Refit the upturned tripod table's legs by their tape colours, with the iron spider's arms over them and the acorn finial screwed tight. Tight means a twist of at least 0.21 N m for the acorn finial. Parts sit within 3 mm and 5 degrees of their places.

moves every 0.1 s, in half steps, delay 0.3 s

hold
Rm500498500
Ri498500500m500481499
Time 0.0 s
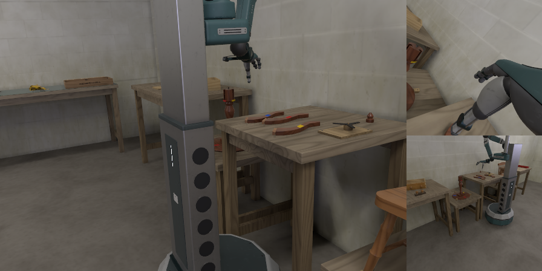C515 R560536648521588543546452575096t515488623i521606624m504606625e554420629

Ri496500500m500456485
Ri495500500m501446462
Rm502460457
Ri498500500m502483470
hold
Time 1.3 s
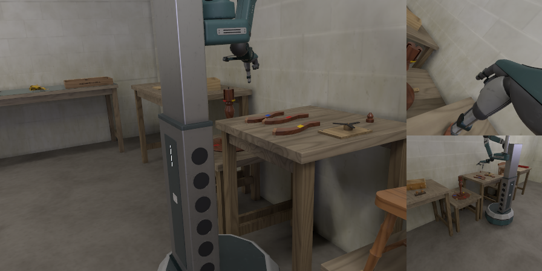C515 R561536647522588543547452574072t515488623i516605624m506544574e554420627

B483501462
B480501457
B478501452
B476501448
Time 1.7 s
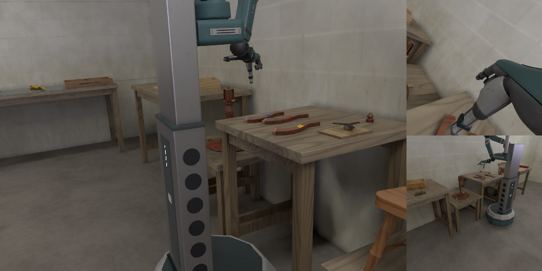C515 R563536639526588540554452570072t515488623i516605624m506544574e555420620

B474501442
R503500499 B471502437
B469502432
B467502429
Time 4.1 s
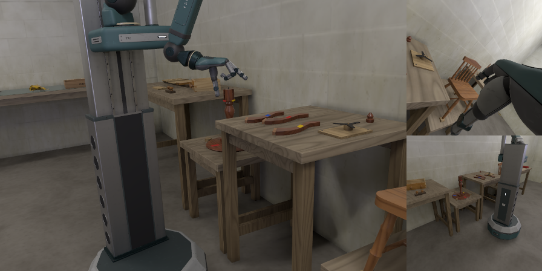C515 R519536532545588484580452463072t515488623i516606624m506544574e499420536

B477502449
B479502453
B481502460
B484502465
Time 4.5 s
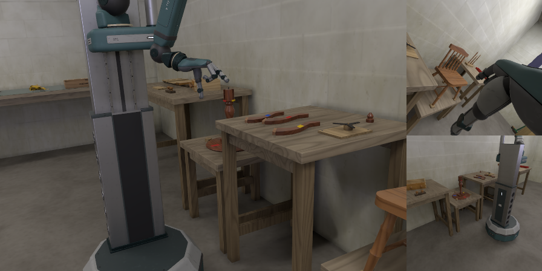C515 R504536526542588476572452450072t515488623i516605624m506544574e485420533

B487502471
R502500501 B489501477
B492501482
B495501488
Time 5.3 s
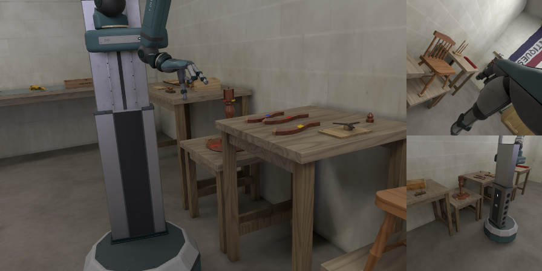C515 R491536524538588471564452440072t515488623i516606624m506544574e474420533

R501498504 B484501535
B479500548
B475500560
B471499569
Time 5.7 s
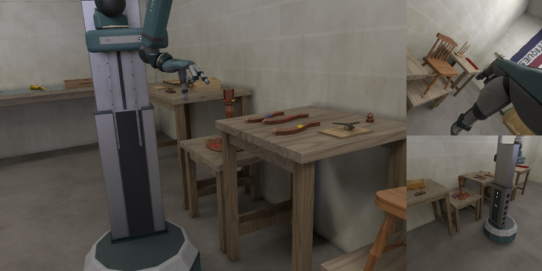C515 R494536531539588473567452443072t515488623i516605624m506544574e475420540

B468498579
B464497586
B462497589
R499498502 B461496590
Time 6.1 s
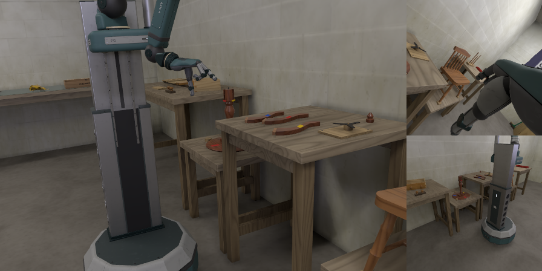C515 R500536556543588479575452455072t515488623i516606624m506544574e481420563

B460496592
R499500502500500500500 B459496591
B459496589
B460495587
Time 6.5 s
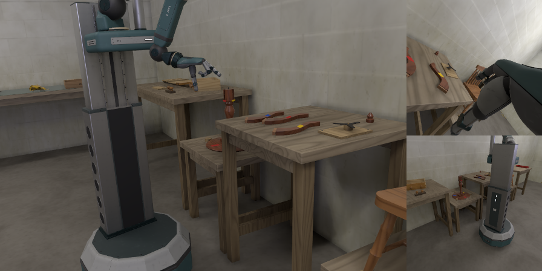C515 R503536595547588490584452474072t515488623i516606624m506544574e482420596

B462496582
B465496574
B468496566
R501500498 B472496559
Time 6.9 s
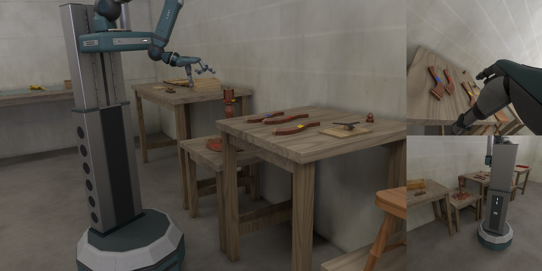C515 R496536634548588502588452495072t515488623i516606624m506544574e476420629

R501500498 B476497548
B480497537
R501500496 B485498527
B490498518
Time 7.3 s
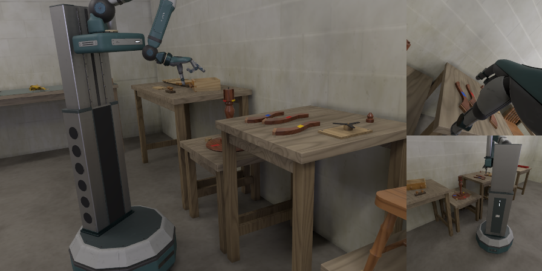C515 R485536660547588511587452511072t515488623i516606624m506544574e466420652

B495498509
B500498506
B506498512
B512498525
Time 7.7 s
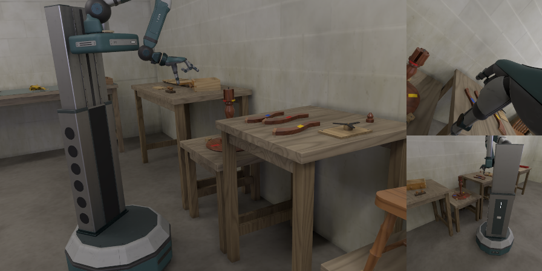C515 R479536668546588513586452516072t515488623i516606624m506544574e461420660

B518499539
B523499551
B527500561
B531501571
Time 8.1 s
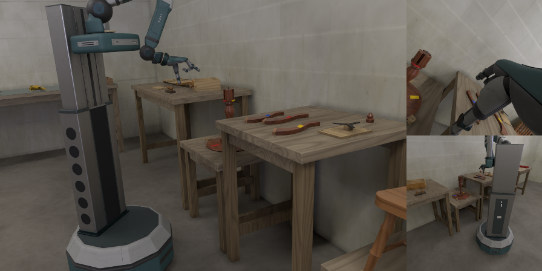C515 R482536672545588516585452521072t515488623i516606624m506544574e464420662

R499500502 B535501580
B538502585
B540503590
B541503593
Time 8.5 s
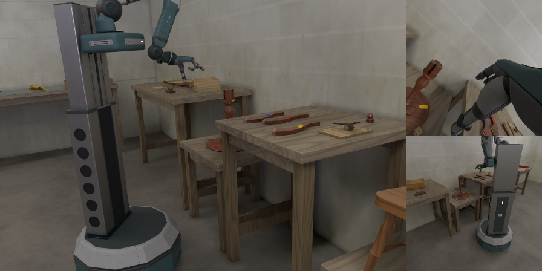C515 R489536686542588523581452535072t515488623i516606624m506544574e472420674

B542504592
B542504591
B541504588
B539504583
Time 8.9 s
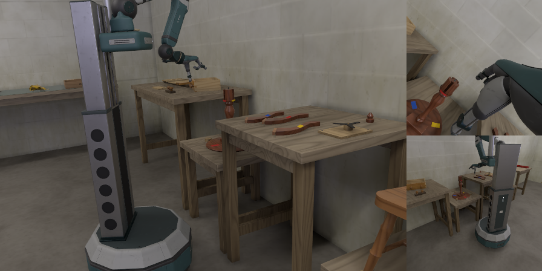C515 R492536708535588532570452553072t515488623i516606624m506544574e480420692

B536504577
B533504568
R500500500 B529503558
B524503548
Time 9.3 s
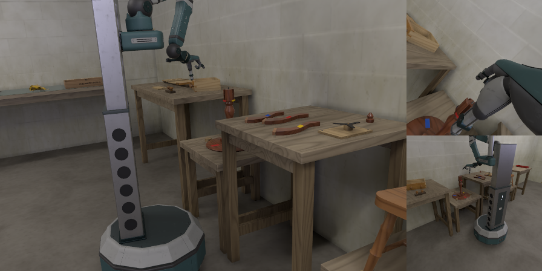C515 R491536729527588540556452568072t515488623i516606624m506544574e482420711

B519502537
B514502525
B508502514
R503500497
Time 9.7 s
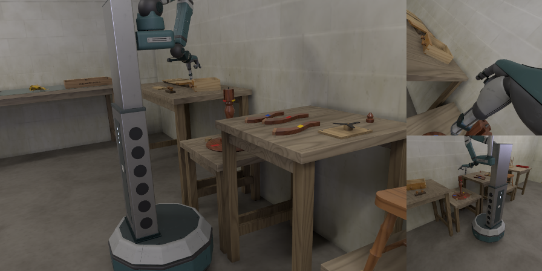C515 R487536742521588543545452575072t515488623i516606624m506544574e481420723

hold
hold
hold
hold
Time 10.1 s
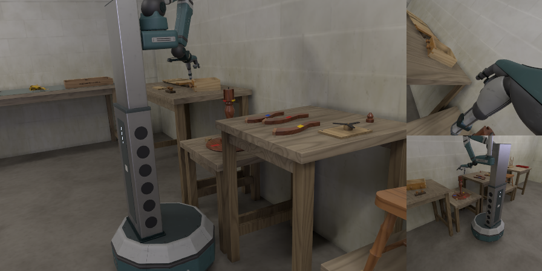C515 R487536744520588544543452576072t515488623i516606624m506544574e482420725

R521508486501510504500t500509502i500491502 B500500500
R546516468501522511500t500512501i500489501
R571524449503534518500t500513501i500486501
R586530435504542520500t500511500i500489500
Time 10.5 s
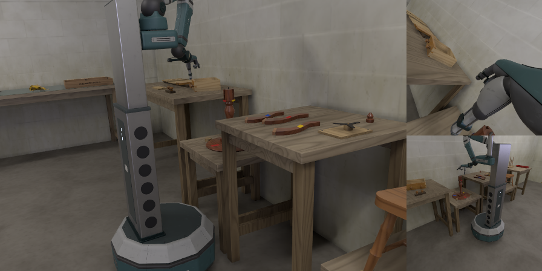C515 R489536743520588543546453575068t515490624i516603625m506544574e483421724

R590534426504546520500t500511500i500495500
R592534422506548521500t500504500i500496500
R594534423506548521500t500504500i500495500
R595534425509548519500i500496500
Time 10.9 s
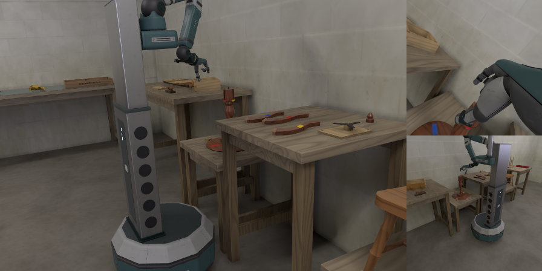C515 R505543731519590540571459557045t515506625i516588626m506544574e499425716

R597532426509546518500t501516499i501485499m500500498
R597532424509546518500t500504500i500495500m500500499
R594530421510544516500t499498500i499503500m500500501
R590530415510544514500t499493500
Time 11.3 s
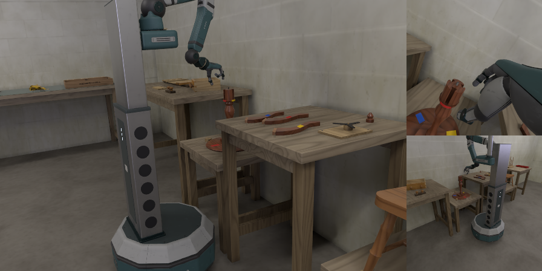C515 R524550716519590539591469526034t515513625i516580625m506544574e513429701

R586530412510542514500t500496500m500500501
R585528411511540512500
R585526409511540512500
R585526409512538510500
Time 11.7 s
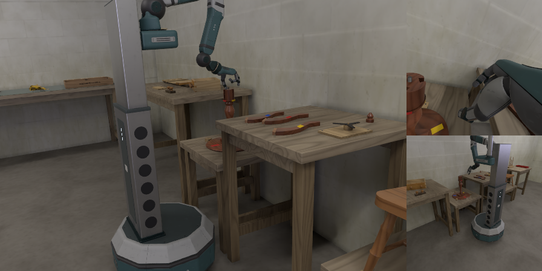C515 R543557700522589540598479494037t515511625i515583625m506544574e523431684

R583524409510536509500
R579524408510534509500
R576524404510534507500
R573522401511532506500
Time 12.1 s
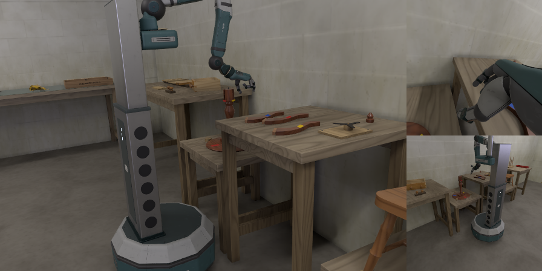C515 R561562682526587541593489465037t515511625i515583625m506544574e527433668

R560518408509528505500
R546516420507524504500
R534512437505518504500
R523508453504512501500
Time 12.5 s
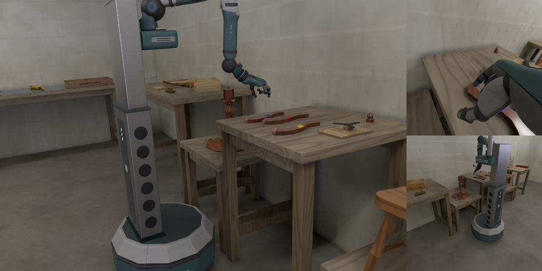C515 R577567663531586541583497444037t515511625i515583625m506544574e529437655

R510504474502506501500
R504502489500502500500
hold
hold
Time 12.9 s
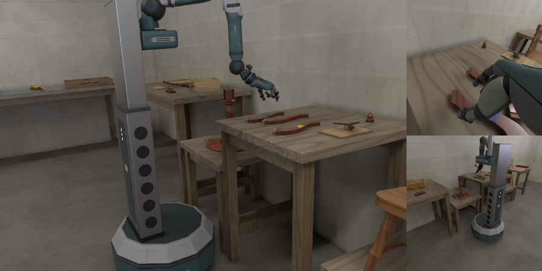C515 R582569653534585541577500436037t515511625i515583625m506544574e529439649

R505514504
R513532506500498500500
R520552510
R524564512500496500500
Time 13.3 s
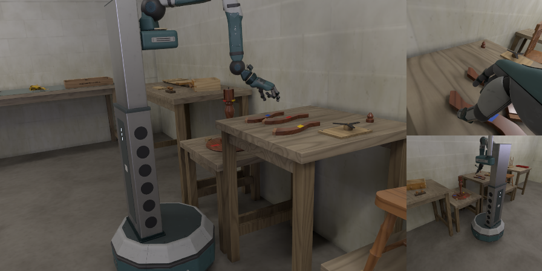C515 R583570653534585541577500436037t515511625i515583625m506544574e529440649

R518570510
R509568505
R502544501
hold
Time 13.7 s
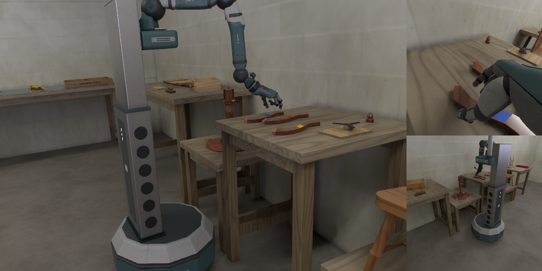C515 R587583656533585541578500438037t515511625i515583625m506544574e531453650

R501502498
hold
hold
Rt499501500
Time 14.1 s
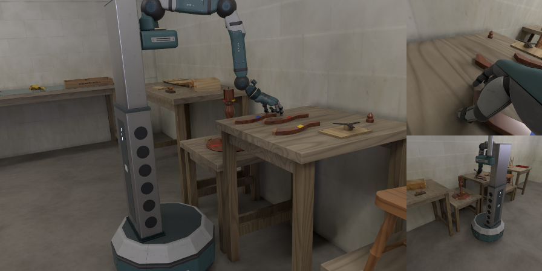C515 R587588656533585541578500438038t516510625i515583625m506544574e531459650

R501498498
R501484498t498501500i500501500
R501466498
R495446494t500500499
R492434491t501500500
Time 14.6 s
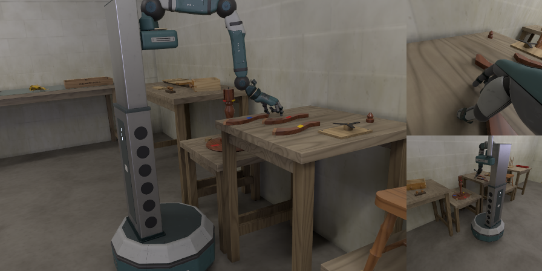C515 R587588656533585541578500438038t515511625i515583625m506544574e531457650

R491430489500502500500
R491436489
R494462494
R498488499500500500500
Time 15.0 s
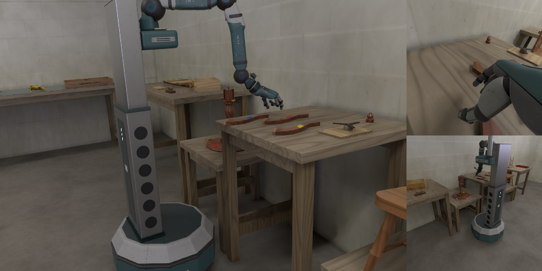C515 R586576654533585541578500437038t515511624i515583625m506544574e530444649

hold
hold
R489506496500502500500
R474514490502504501500
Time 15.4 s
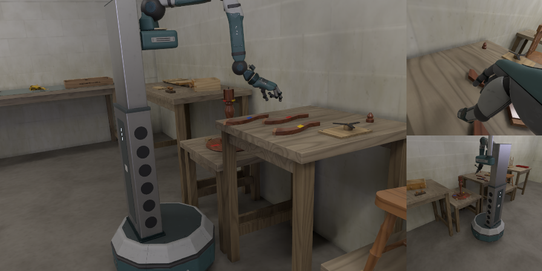C515 R585569653534585540577500437038t515511625i515583625m506544574e529440649

R461522485503506499500
R453530483503506499500
R448532484503506499500
R447532483503508497500
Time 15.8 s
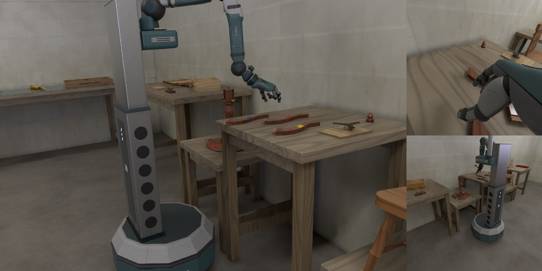C515 R582571652534585541576500435038t515511625i515583625m506544574e530442647

R448534486501508496500
R452536487501506498500
R468538490501504498500
R483540495
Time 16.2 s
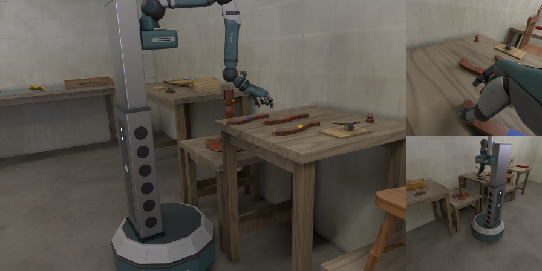C515 R571578648538583540573500431038t515511625i515583625m506544574e530449644

R494534498500502500500
R498524499
R498512499
R500504500500500500500
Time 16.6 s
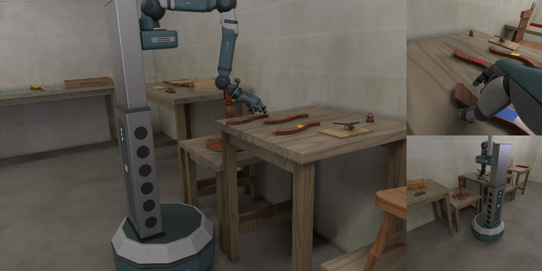C515 R565586647540583539571499430038t515511625i515583625m506544574e530458643

hold
Rt499499500
R501502498t499504500i500495500
R503502499
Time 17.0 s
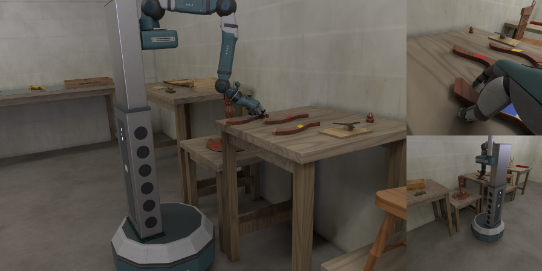C515 R565588647540583540571500429037t516511625i515583625m506544574e530459643

R503500497i500495500
Rt499504500i500495500
R503502499t499504500i500495500
Ri500495500
Rt499504500i500495500
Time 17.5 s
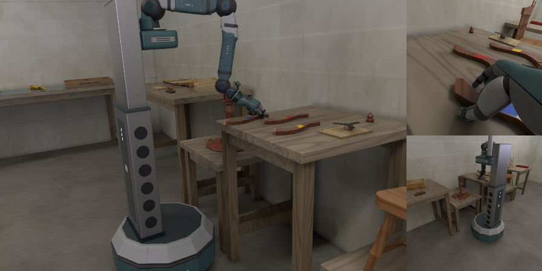C515 R565588647540583540571500429032t516514625i515578625m506544574e530459643

Rt499505500i500495500
Ri500495500
Rt499505500i500494500
Rt499506500i500494500
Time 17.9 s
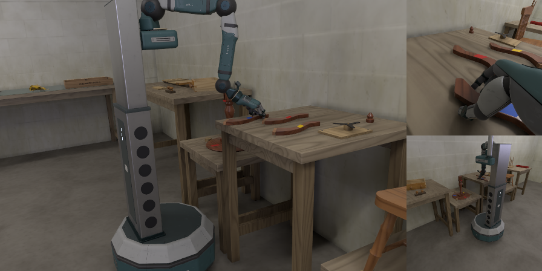C515 R566588647540583540571500429028t516515625i515573626m506544574e530459643

Rt499506500i500494500
Rt498506500i500494500
Rt498507499i500493499
Rt499505499i500495499m500500499
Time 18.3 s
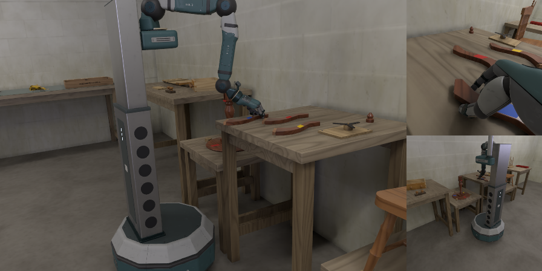C515 R566588647540583540571500429020t517520625i515567626m506544574e530459643

Rt499507498i501493498m500500497
hold
Rm500500497
Rm500500497
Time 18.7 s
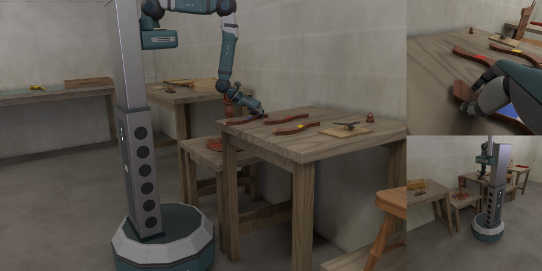C515 R566588647540583539571499429017t516522625i515565626m506544573e530459643

R497498501
R493482510496494505500m500500497
R488462519491488508500t500506499i501495498m500500497
R479442527486480510500t500505499m500500498
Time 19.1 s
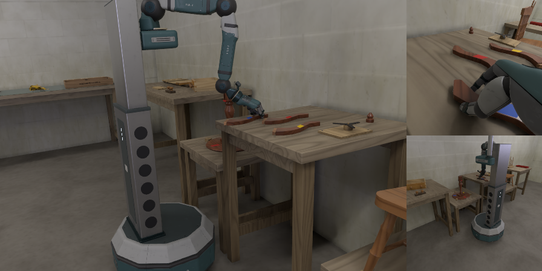C515 R565588647540583539571499429017t516522625i516564626m506544570e530459643

R471430531483476514500i500496499
R466426529483474515500m500500501
R462426526481472515500i500495499
R460430519479472512500t501506499
